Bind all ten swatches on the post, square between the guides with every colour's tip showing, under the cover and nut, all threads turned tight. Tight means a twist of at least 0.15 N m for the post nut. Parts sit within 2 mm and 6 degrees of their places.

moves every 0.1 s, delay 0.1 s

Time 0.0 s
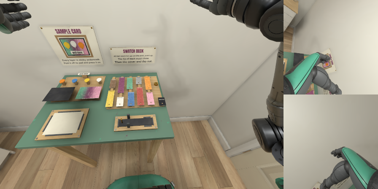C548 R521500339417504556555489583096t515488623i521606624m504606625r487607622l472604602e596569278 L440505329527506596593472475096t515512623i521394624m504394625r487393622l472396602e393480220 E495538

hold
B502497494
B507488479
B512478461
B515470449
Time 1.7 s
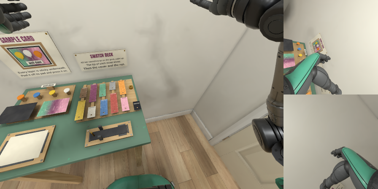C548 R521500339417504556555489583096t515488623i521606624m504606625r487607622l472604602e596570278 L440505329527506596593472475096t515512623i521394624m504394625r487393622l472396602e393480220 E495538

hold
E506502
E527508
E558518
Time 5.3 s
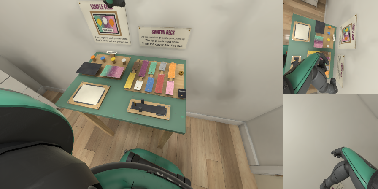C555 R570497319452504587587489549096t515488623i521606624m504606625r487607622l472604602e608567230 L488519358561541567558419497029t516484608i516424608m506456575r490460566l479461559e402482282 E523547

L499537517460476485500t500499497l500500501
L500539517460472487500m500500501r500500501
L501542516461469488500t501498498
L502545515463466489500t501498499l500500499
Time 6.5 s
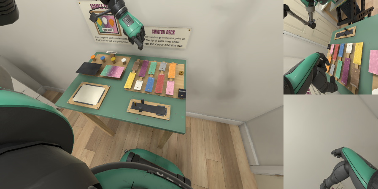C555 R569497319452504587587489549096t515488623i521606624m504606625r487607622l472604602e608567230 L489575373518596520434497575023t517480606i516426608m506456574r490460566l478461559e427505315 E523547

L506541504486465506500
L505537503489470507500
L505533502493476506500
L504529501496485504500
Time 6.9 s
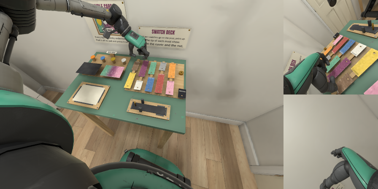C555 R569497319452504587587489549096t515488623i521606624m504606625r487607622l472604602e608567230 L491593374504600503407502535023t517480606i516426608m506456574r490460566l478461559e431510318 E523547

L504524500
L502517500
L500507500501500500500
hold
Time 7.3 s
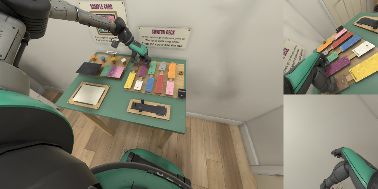C555 R569497319452504587587489549096t515488623i521606624m504606625r487607622l472604602e608567230 L492604374500600500403500523023t517480606i516426608m506456574r490460566l478461559e433514320 E523547

hold
L500499500
hold
L500500500
L497500500500499500500 B500499498
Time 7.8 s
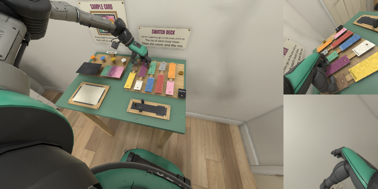C555 R569497319452504587587489549096t515488623i521606624m504606625r487607622l472604602e608567230 L492603374500600500403500522023t517480606i516426608m506456574r490460566l478461559e433514320 E523547

L493500501 B499498496
L488499502500498500500 B499497493
L484499502500498500500 B499496490
L480499502500497500500 B499495487
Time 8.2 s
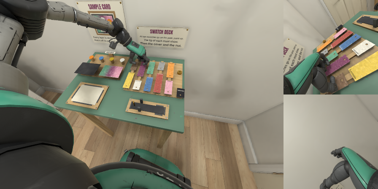C555 R569497319452504587587489549096t515488623i521606624m504606625r487607622l472604602e608567231 L488603375500600500402500520023t517480606i516426608m506456574r490460566l478461559e431514319 E523547

L477500503500497500500 B498494484
L474500503500496500500 B497493482
L470499503500496500500 B497492480
L467499503500496500500e479503493 B497491479
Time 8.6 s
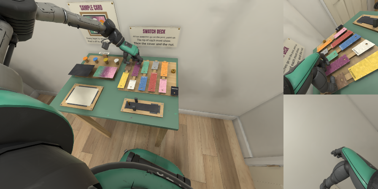C555 R569497319451504587587489549096t515488623i521606624m504606625r487607622l472604602e607567231 L478604376500600500401500516023t517480606i516426608m506456574r490460566l478461559e425514318 E523547

L466499503500495500500 B497491477
L464500502500495500500 B497490476
L463500501500495500500 B497490475
L463500501500495500500 B496490475
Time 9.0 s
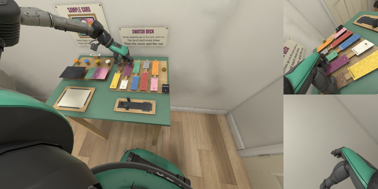C555 R570497319451504587587489549096t515488623i521606624m504606625r487607622l472604602e607567231 L464604378500600500400500509023t517480606i516426608m506456574r490460566l478461559e416515315 E523547

L464500500500495500500 B496491475
L464500499500495500500 B497491476
L464500499500495501500 B497491477
L467500500499495501500 B497491479
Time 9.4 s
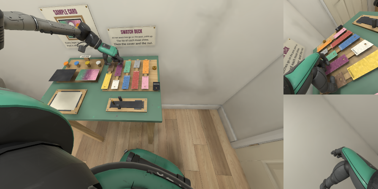C555 R570497319451504587587489549096t515488623i521606624m504606625r487607622l472604602e607567232 L449604378500600500400500502023t517480606i516426608m506456574r490460566l478461559e408515311 E523547

L470500499499496500500 B497492480
L473499497500497500500 B498492482
L476500498500497500500 B498493484
L480500498500497500500 B498494487
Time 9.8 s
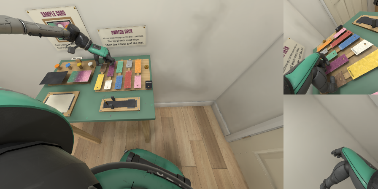C555 R570497319451504587587489549096t515488623i521606624m504606625r487607622l472604602e607567231 L437604377500600500400500496023t517480606i516426608m506456574r490460566l478461559e403516307 E523547

L484500499 B498496489
L488500498500499500500 B499497492
L493500499500499500500 B500498495
hold
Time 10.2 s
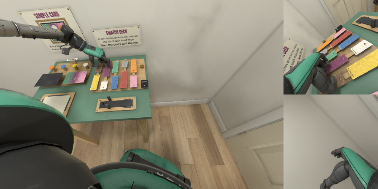C555 R570497319452504587587489549096t515488623i521606624m504606625r487607622l472604602e608567231 L431604377500600500400500494023t517480606i516426608m506456574r490460566l478461559e401517306 E523547

hold
hold
hold
hold
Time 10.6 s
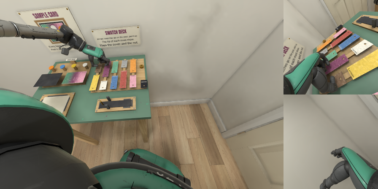C555 R570497319452504587587489549096t515488623i521606624m504606625r487607622l472604602e608567230 L431604376500600500400500493023t517480606i516426608m506456574r490460566l478461559e401517305 E523547

hold
L503501500
L506503500
L511505500500501500500
L515507501500502500500
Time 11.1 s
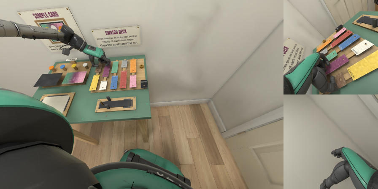C555 R570497319452504587587489549096t515488623i521606624m504606625r487607622l472604602e608567230 L432604377500600500400500493023t517480606i516426608m506456574r490460566l478461559e401517306 E523547

L513509501
L508510500
L503508500
L501505500t500499500i500503500
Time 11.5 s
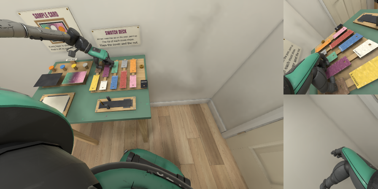C555 R570497319452504587587489549096t515488623i521606624m504606625r487607622l472604602e608567230 L437608377500600500400500495023t517480606i516426608m506456574r490460566l478461559e404518308 E523547

Lt500496500i500505500
L500501500
Lt501496500i501505500
Lt500501500i500501500
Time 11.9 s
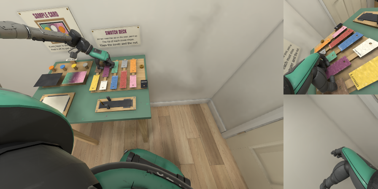C555 R570497319452504587587489549096t515488623i521606624m504606625r487607622l472604602e608567230 L437609377500600500400500495019t517477606i517430608m506456574r490460566l478461559e404519308 E523547

Lt500499500i500503499m500500499r500500498l501500499
Lt500497499i501504498m500500497r500500497l501500497
L499498500t500496499
L499495499t500496499i501504499m500500497r500500497l501500497
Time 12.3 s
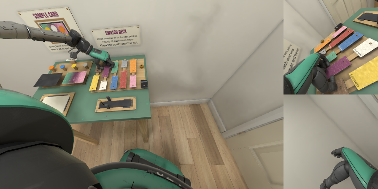C555 R570497319452504587587489549096t515488623i521606624m504606625r487607622l472604602e608567230 L437609377500600500400500495019t517478606i517431608m506456573r490460565l479461558e404519308 E523547

L500485499500501500500m500500497r500500497l501500498
L501475498500502500500m500500497l500499498
L505469491500508500500m500500497r500500497l500499498
L508469481500515500500
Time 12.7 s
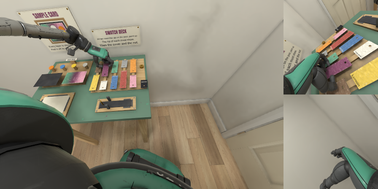C555 R570497319452504587587489549096t515488623i521606624m504606625r487607622l472604602e608567230 L437602376500600500400500497018t517477607i517431608m506456569r490460561l479460555e403514306 E523547

L514477467499523501500m500500497r500499498l500499498
L519488457499530501500
L521496452499535501500
L521499452499537501500m500499498r500499499
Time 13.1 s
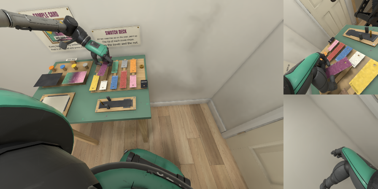C555 R570497319452504587587489549096t515488623i521606624m504606625r487607622l472604602e608567230 L442595365499600500403499525018t517477607i517431608m506456566r490459559l479459553e401510303 E523547

L520501454498537501500
L520501455498537501500
L520501454498537501500r500499499e509492504
L521501453499537501500e510491504
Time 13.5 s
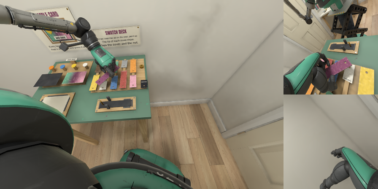C555 R570497319452504587587489549096t515488623i521606624m504606625r487607622l472604602e608567230 L450595346498600500428499570019t517477607i517431608m506455564r490459558l479459553e402506303 E523547

L521501452499537501500e511490504
L521500451499535501500
L520500455498529501500
L517500462499521501500
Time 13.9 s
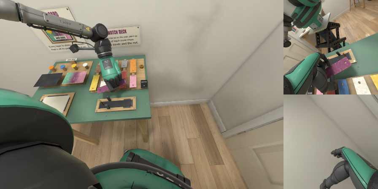C555 R570497319452504587587489549096t515488623i521606624m504606625r487607622l472604602e608567230 L460595324496600500477499597019t517477607i517431608m506455564r490458558l479459552e408501305 E523547

L512500473499513500500
L507500482499507500500
L503500491499503500500
L501500497
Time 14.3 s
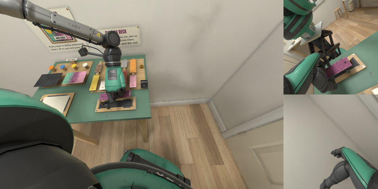C555 R570497319452504587587489549096t515488623i521606624m504606625r487607622l472604602e608567230 L464595314495600500495500600019t517477607i517431608m506455564r490458558l479459552e411499306 E523547

hold
hold
L496501499
L491503498500499499500
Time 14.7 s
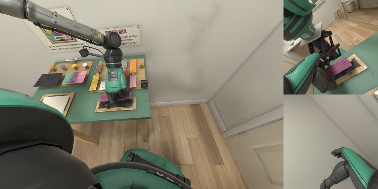C555 R570497319452504587587489549096t515488623i521606624m504606625r487607622l472604602e608567230 L464595314495600500495500600019t517477607i517431608m506455564r490458558l479459552e411499306 E523547

L489505497
L489506497500499500500
L493506498
L497504499
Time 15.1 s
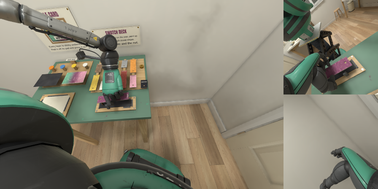C555 R570497319452504587587489549096t515488623i521606624m504606625r487607622l472604602e608567230 L460597313496600500493500600019t517477607i517431608m506455564r490458558l479459552e407500304 E523547

L499503500
L499503500
L500504500
L500504500
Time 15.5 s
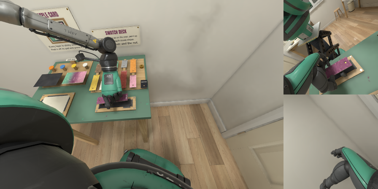C555 R570497319452504587587489549096t515488623i521606624m504606625r487607622l472604602e608567230 L460599313496600500493500600019t517477607i517431608m506455564r490458558l479459552e408501304 E523547

L500503500
L500501500
hold
hold
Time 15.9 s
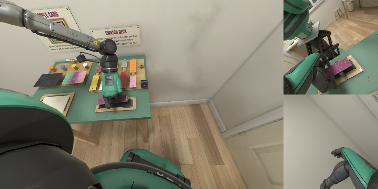C555 R570497319452504587587489549096t515488623i521606624m504606625r487607622l472604602e608567230 L460600313496600500493500600019t517477607i517431608m506455564r490458558l479459552e408501305 E523547

L500500500
L500501500
L500505500
L500508500
L500512500
L499515500
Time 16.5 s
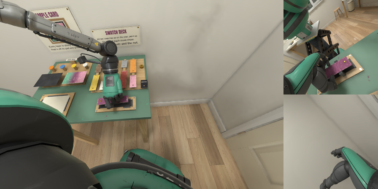C555 R570497319452504587587489549096t515488623i521606624m504606625r487607622l472604602e608567230 L460602313496600500493500600019t517477607i517431608m506455564r490458558l479459552e409502306 E523547

L500515500
L500512500
L500508500
L500505500t500497499i500504499
